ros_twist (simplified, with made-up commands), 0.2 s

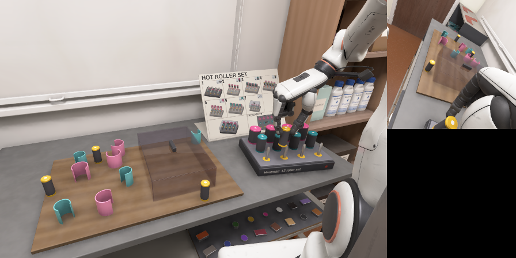R 490 -103 193, 0 2 -100, 10 99 2, 9, tips 21 45 176, 22 87 178, 10 64 89, -14 61 80, -31 60 72. Base. Camera -115 283 540, 87 -12 -47, -13 -99 2

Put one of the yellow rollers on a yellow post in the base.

twist: {linear: {x: 0.084, y: -0.279, z: 0.001}, angular: {x: 0.03, y: 0.01, z: -0.56}}
gripper: {position: 0.000}
thumb: {thumb_x: 0.000, thumb_y: 0.000, thumb_z: 0.000}
index: {index_x: 0.000, index_y: 0.000, index_z: 0.000}
middle: {middle_x: 0.000, middle_y: 0.000, middle_z: 0.000}
ring: {ring_x: 0.000, ring_y: 0.000, ring_z: 0.000}
little: {little_x: 0.000, little_y: 0.000, little_z: 0.000}
cmd_vel: {linear: {x: 0.000, y: 0.000}, angular: {z: 0.00}}
